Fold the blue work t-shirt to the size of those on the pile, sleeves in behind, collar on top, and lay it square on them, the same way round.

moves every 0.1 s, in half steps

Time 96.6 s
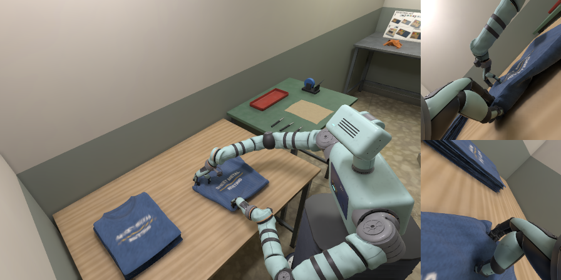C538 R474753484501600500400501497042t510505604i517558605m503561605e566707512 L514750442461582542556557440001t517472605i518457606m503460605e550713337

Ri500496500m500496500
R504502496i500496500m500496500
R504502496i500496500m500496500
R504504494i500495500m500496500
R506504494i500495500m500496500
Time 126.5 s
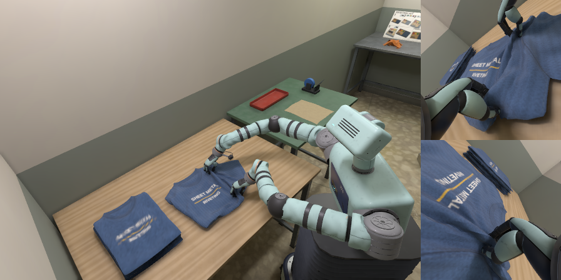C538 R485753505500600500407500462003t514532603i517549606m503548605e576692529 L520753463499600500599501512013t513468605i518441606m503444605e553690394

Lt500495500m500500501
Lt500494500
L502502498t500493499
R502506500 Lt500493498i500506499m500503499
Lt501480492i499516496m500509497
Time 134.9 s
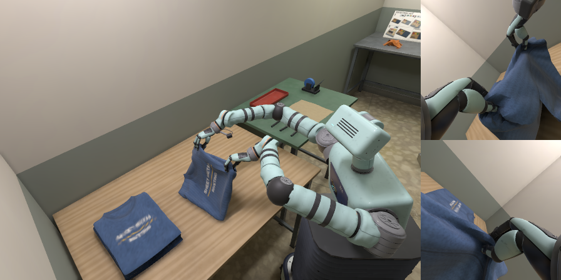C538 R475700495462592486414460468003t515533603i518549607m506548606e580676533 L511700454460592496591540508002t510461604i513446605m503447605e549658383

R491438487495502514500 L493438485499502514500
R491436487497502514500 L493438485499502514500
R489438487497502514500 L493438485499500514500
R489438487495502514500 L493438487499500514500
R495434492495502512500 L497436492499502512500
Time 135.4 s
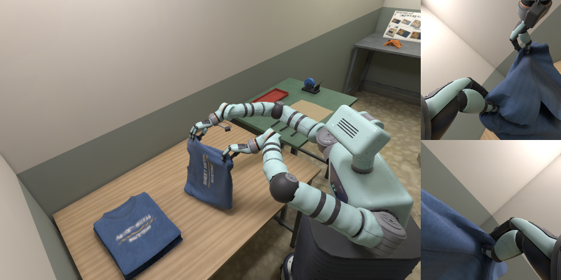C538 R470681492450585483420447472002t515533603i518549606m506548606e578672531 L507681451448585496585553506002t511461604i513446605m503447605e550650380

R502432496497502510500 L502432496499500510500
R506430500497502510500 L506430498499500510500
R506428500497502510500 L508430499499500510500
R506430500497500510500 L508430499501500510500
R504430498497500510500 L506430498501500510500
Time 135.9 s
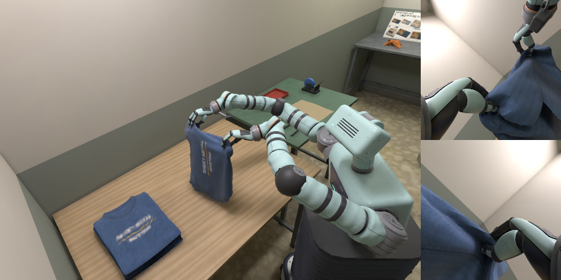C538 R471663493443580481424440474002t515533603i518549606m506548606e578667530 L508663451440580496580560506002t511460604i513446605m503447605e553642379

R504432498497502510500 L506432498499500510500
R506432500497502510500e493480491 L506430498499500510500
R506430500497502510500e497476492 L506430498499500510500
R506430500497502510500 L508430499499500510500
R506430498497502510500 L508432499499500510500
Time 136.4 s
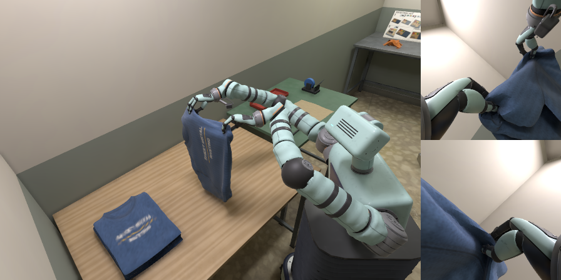C538 R471644493436574479429433477002t515533603i518549606m506548606e578661528 L509644452434575495575566505002t511460604i513446605m503447605e558636380

R504428498497502510500 L506430498501500510500
R504430500497502510500 L506430498501500510500
R506430498497500510500 L506432498499500510500e519478510
R506432498499502510500 L508432499499500512500
R506430500497502510500 L508430499499500512500
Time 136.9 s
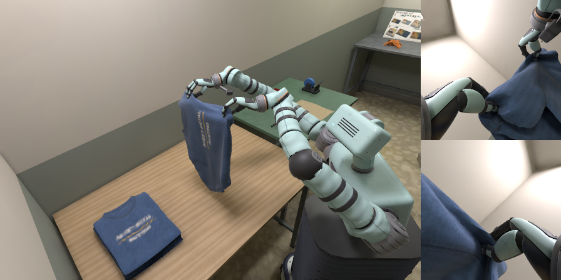C538 R472625494430568478435427480002t515533603i518549607m506548606e575655524 L509625452427568494568573505002t511460604i513446605m503447605e563629382

R506442500497502508500 L506442498499500508500
R504456500 L506456498500500506500
R504462500500500504500 L506464498
R504464498500500504500 L506464498502500504500
R506462498500500504500 L506464498502500504500
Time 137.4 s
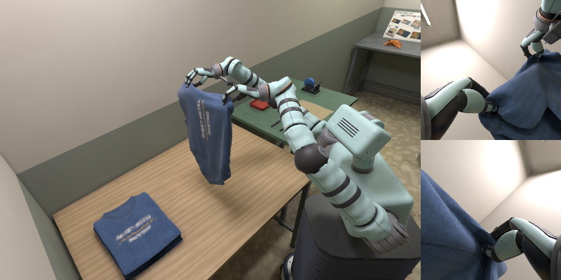C538 R472614495428565478437424480002t515534603i518549607m506548606e573650520 L510614453425566494565575505002t511460604i513446605m503447605e568626385

R506462498500500504500 L508464499500500504500
R504474498500502504500 L508474499500500504500
R504488498
L502496496
hold
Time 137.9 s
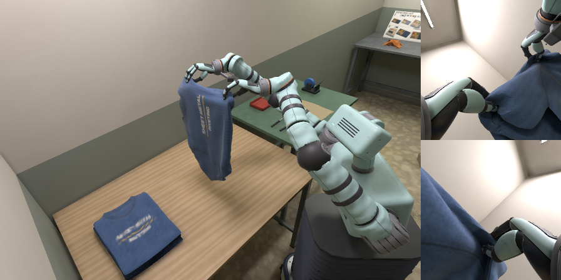C538 R473610495427564478439423481002t515534603i518549607m506548606e572648518 L510610453424564494564577505002t511460604i513446605m503447605e570625387

hold
hold
hold
hold
hold
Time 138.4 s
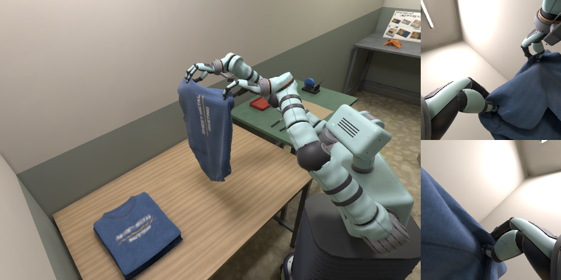C538 R473610495427564478439423481002t515534603i518549607m506548606e572648518 L510610453424564494564577505002t511460604i513446605m503447605e570625387

hold
hold
hold
hold
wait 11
Le512488499
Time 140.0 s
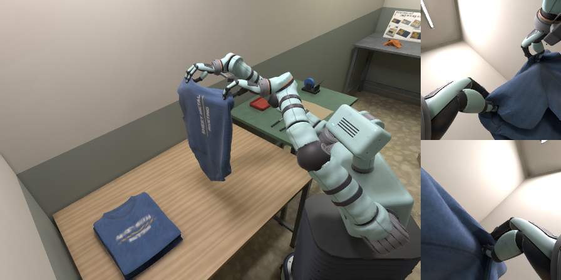C538 R473610495427564478439423481002t515534603i518549607m506548606e572648518 L510610453424564494564577505002t511460604i513446605m503447605e570625387

Le522478496
L506496496e526478498
Le526480500
L504494496
hold
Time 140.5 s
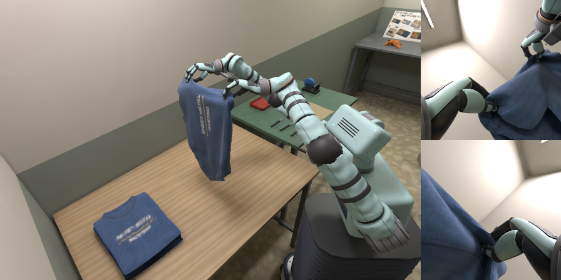C538 R473610495427564478439423481002t515534603i518549607m506548606e572648518 L510610453424564494564577505002t511460604i513446605m503447605e576619386

hold
B501501500
B504504499
B511510498
B519517497
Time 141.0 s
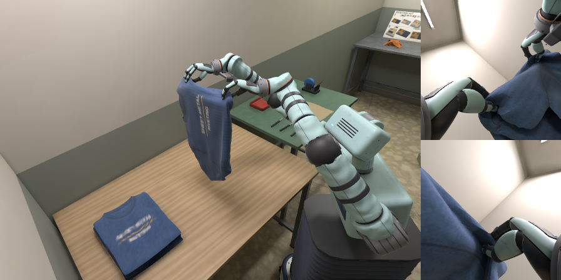C538 R471609494426564478439423481002t515534603i518549607m506548606e570648516 L508609452423564494564577504002t511460604i513446605m503447605e573619384

B526523496
B532529495
B538535494
B543538493
B546541493
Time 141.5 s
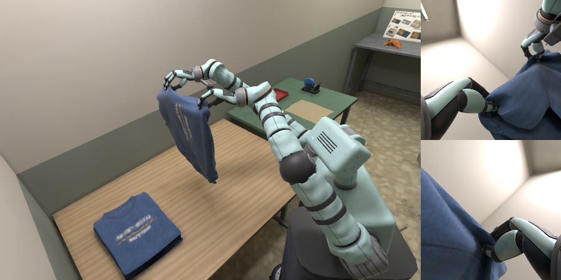C538 R450610479426564480438423483002t515534603i518549607m506548606e552648502 L486610437424564496564577503002t511460604i513446605m503447605e552619370

B548543493
B549544492
B549544492
B548543493
B545540493
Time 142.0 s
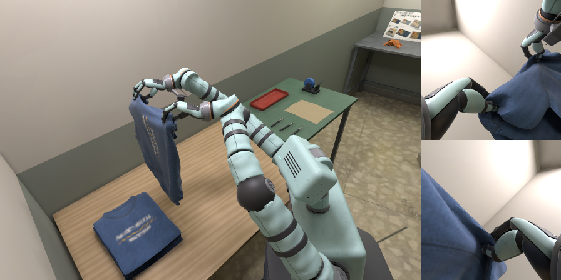C538 R423610462426564482438423484002t515534603i518549607m506548606e526648482 L458610419424564498564576501002t511460604i513446605m503447605e523619350

B541537493
B536533494
B530527495
B524521497
B517515498
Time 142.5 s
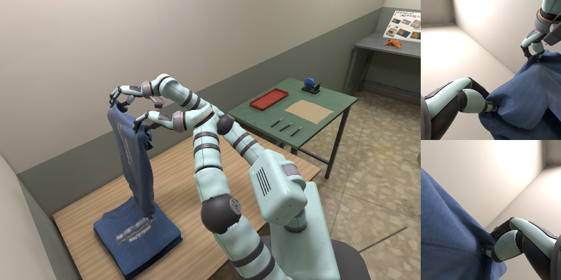C538 R406610452425564483437423485002t515534603i518549607m506548606e509648470 L440610408424564500564576500002t511460604i513446605m503447605e502619337

B509508498
hold
hold
hold
hold
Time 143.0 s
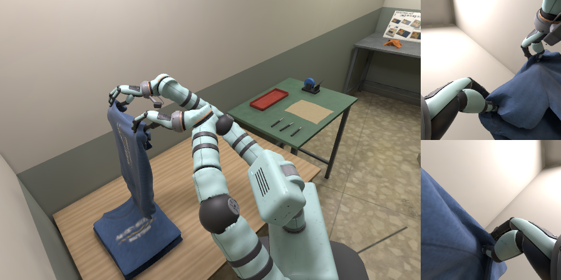C538 R406610453425564483438423486002t515534603i518549607m506548606e506648468 L440610408423564500564577500002t511460604i513446605m503447605e499619336

hold
R497498492500500500500
R502496496
hold
hold
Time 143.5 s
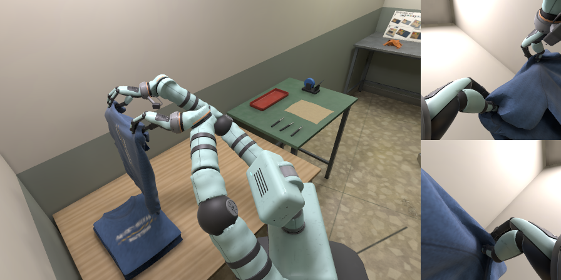C538 R405610452425564483437423486002t515534603i518549607m506548606e506648468 L439610408423564500564577500002t511460604i513446605m503447605e499619336

hold
hold
hold
hold
R504496496
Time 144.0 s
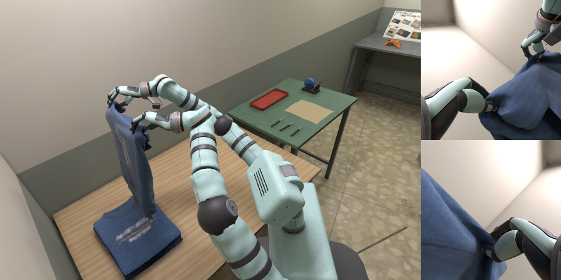C538 R405610452425564483437423486002t515534603i518549607m506548606e506648468 L439610408423564500564577500002t511460604i513446605m503447605e499619336

hold
hold
hold
hold
hold
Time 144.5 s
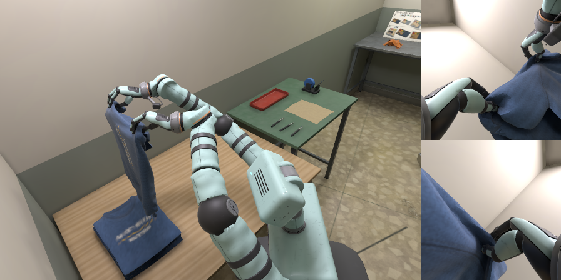C538 R405610452425564483437423486002t515534603i518549607m506548606e506648468 L439610408423564500564577500002t511460604i513446605m503447605e499619336

hold
hold
hold
hold
hold
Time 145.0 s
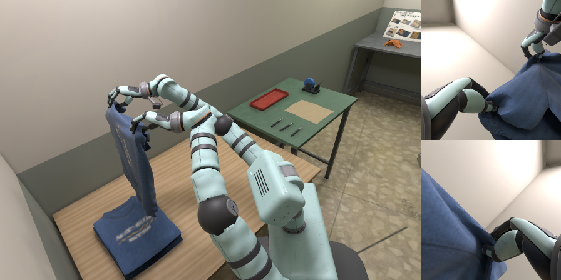C538 R405610452425564483437423486002t515534603i518549607m506548606e506648468 L439610408423564500564577500002t511460604i513446605m503447605e499619336

hold
hold
hold
hold
hold
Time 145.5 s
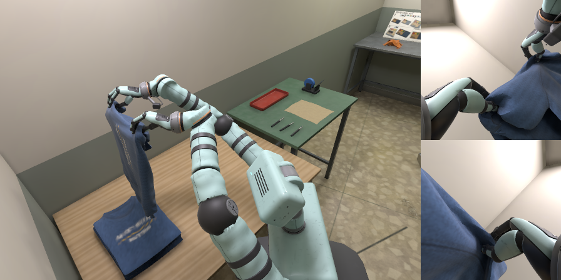C538 R405610452425564483437423486002t515534603i518549607m506548606e506648468 L439610408423564500564577500002t511460604i513446605m503447605e499619336

hold
hold
hold
hold
hold
hold
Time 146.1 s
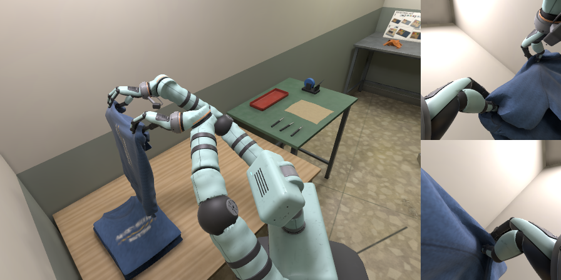C538 R405610452425564483437423486002t515534603i518549607m506548606e506648468 L439610408423564500564577500002t511460604i513446605m503447605e499619336

hold
hold
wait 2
R502498496 L502498496
R498506494 L502508496
R492514493500498500500 L500516496
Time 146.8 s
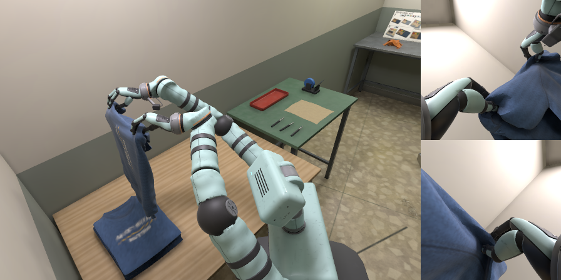C538 R404612452425564483437423486002t515534603i518549607m506548606e506649468 L439612408423564500564577500002t511460604i513446605m503447605e499620335

R490520493500496500500 L498520496
R491520491 L498520496500498500500
R493520491500498500500 L500520496
R493518491500496500500 L502520496500498500500
R493518491 L502518496
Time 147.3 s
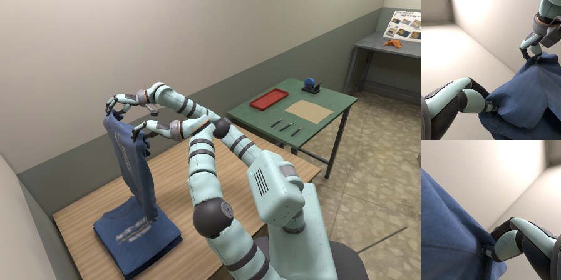C538 R401618450426564480438424484002t515534603i518549607m506548606e505653469 L438618408423564499564577501002t511460604i513446605m503447605e496621335

R491520489500498502500 L498520496
R485526483 L491526485
R480530476 L482530477500498500500
R476530474500502500500 L476530472
R476532474 L478530472
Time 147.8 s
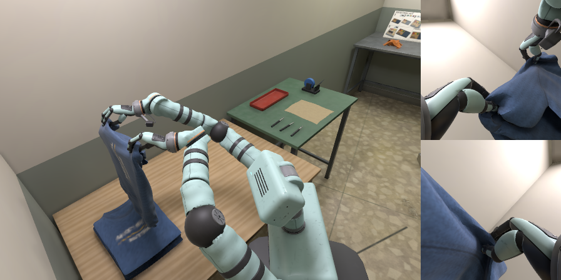C538 R395627445426564480438423484002t515534603i518549607m506548606e502657468 L433627404423564498564577501002t511460604i513446605m503447605e492622331

R478530474 L480530474
R480530474 L480532474
R480532474500502500500 L478530474e481508483
R478532474 L478532474
R478530474502502500500 L480530472500498500500
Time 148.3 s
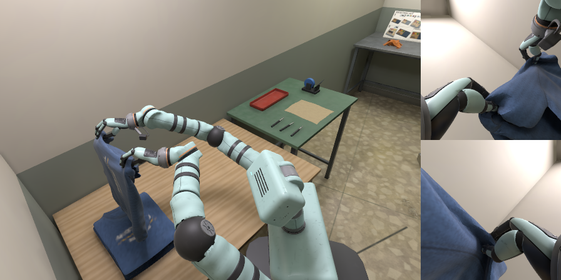C538 R388637439426564481438423484002t515534603i518549607m506548606e498661466 L426637397423564498564577501002t511460604i513446605m503447605e486624324

R478532474 L478532474
R478530474500502502500 L478530474
R478530474 L480530474
R478530474500502500500 L478530474
R478532474500502500500 L478530474
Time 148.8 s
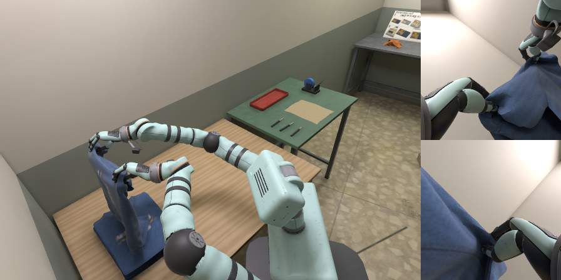C538 R381646433426564482437423485002t515534603i518549607m506548606e494665461 L418646391423564497564577502002t511460604i513446605m503447605e481628319

R480530476 L480528474502498500500
R482526477500504502500 L482528477
R482526477 L482526477500500500500
R482524477500504500500 L482526477e487514485
R482526477e482506475 L482526477e489512487
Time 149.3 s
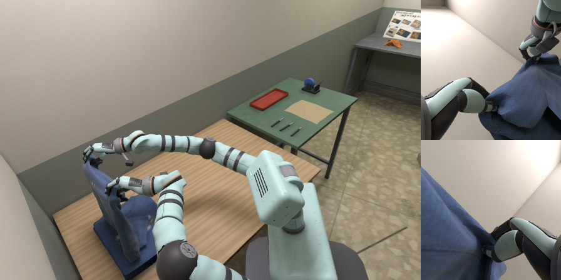C538 R375655427425564484437424487002t515534603i518549607m506548607e490669456 L412655385423564497564577502002t511460604i513446605m503447605e477632315

R482526477 L484526477
R482524477500504502500 L484524477
R482526479 L482526477
R482526479502504500500 L480526476
R482526477502504500500 L482526477
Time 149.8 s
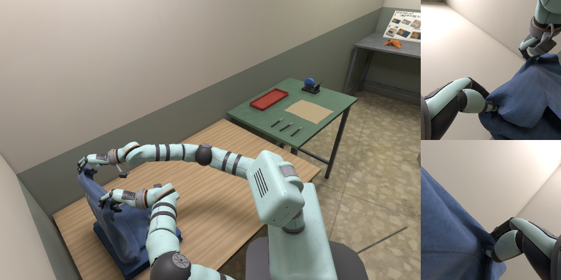C538 R369663422425564486437423488002t515534603i518549607m506548607e485672450 L407663380423564497564577502001t511460604i513446605m503447605e474636311

R482526477500504500500 L482526477
R484526477 L482526479
R484526479500504502500 L484524479
R482526479500504502500 L484526477
R482526479500504500500 L482526477e491516491
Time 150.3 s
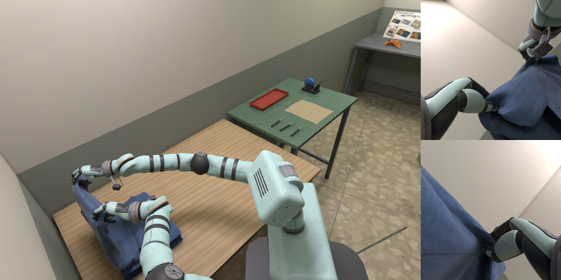C538 R362672416424564488436423490002t515534603i518549606m506548607e481675440 L400672374423564497564577502001t511460604i513446605m503447605e470640307

R486524479 L482524479e492514493
R495512486 L491512487
hold
hold
hold
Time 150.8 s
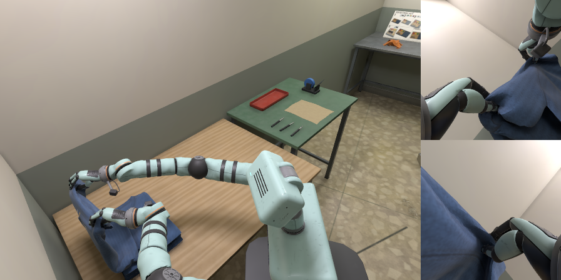C538 R360675413424564489436423491002t515534603i518549606m506548607e479675435 L398675372423564497564577502001t511460604i513446605m503447605e470642306

hold
R506498498
hold
hold
hold
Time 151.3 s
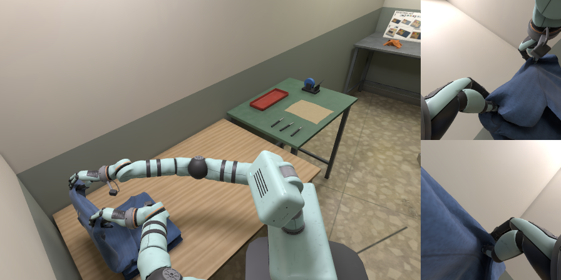C538 R360675413424564488436423491002t515534603i518549606m506548607e479675434 L397675372423564497564577502001t511460604i513446605m503447605e470642306

hold
hold
hold
hold
hold
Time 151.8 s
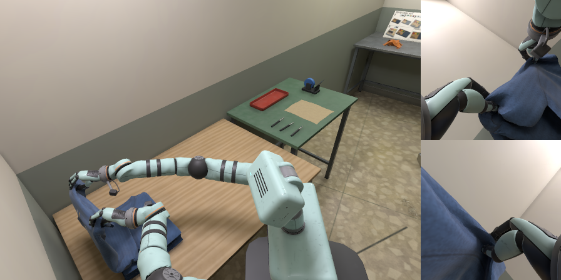C538 R360675413424564488436423491002t515534603i518549606m506548607e479675434 L398675372423564497564577502001t511460604i513446605m503447605e470642306

hold
hold
hold
hold
hold
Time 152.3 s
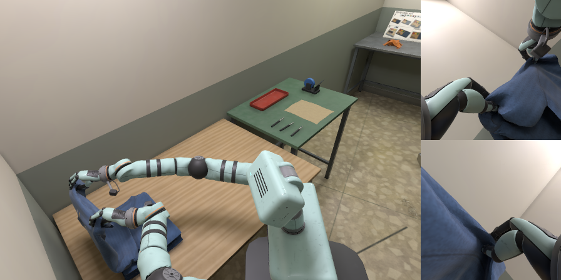C538 R360675413424564488436423491002t515534603i518549606m506548607e479675434 L398675372423564497564577502001t511460604i513446605m503447605e470642306

hold
hold
R513514507 L512510505
R521528514 L517524511
R523532516 L517530513
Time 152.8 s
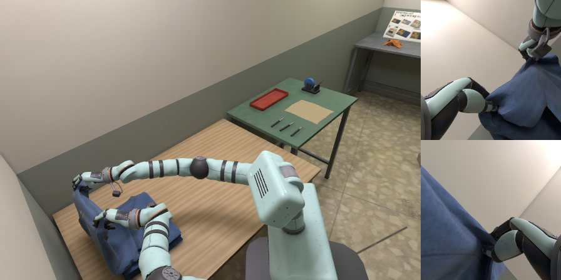C538 R362679415424564489436423491002t515534603i518549606m506548607e480679438 L399679373423564497564577502001t511460604i513446605m503447605e469643307

R523532516 L519528514
R525530514500498500500 L523528516
R527526516502496500500 L525526516500500498500e498512522
R527526518502494498500 L527524518
R529526520500494498500 L527522518500500498500
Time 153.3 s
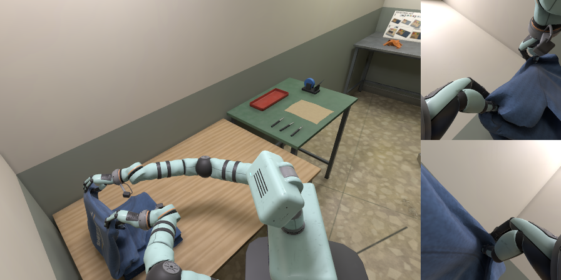C538 R367687420425565487436424488002t515534603i518549606m506548607e485687448 L404687378424565497565576502001t511460604i513446605m503447605e468647312

R529526520500496498500 L527524518
R527526518500496498500 L525524518500502498500
R525526518500496498500 L525526518500502498500
R527526518500494498500 L525524516500500498500
R527526518500494498500 L525524516500500498500
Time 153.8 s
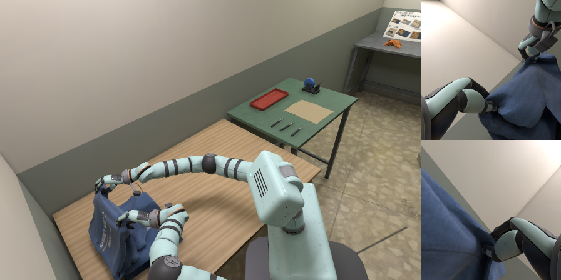C538 R373695425427566484435425485002t515534603i518549606m506548607e490691457 L410695384425567498567575502001t511460604i513446605m503447605e467652317

R527526518500496496500 L525524516500500498500e502512522
R527524518500496496500 L527526518500500498500
R527524518500494498500 L527524516500500498500
R527526516 L525524516
R527526516500496498500 L525524516502500498500
